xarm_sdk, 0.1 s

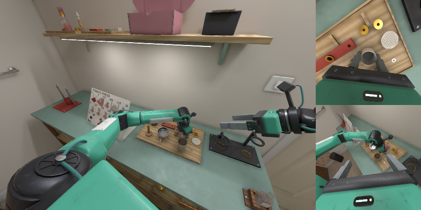R 510 -16 385, 13 81 -58, 91 -33 -25, 110. L 640 165 48, 18 -11 -98, -53 -85 0, 44. Base. Camera 129 50 660, 67 46 -58, 56 -83 0
right.set_servo_cartesian([509.9, -16.1, 385.0, -156.5, -51.1, 51.6])
right.set_gripper_position(850)
left.set_servo_cartesian([640.2, 164.8, 48.4, 179.9, -12.2, -32.2])
left.set_gripper_position(338)
base.move(0.0, 0.0, 0.0)

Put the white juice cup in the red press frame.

right.set_servo_cartesian([509.8, -16.1, 385.0, -156.6, -51.1, 51.6])
left.set_servo_cartesian([639.8, 165.3, 74.4, 179.9, -12.2, -32.2])
left.set_gripper_position(271)
base.move(0.1, 0.0, 0.0)
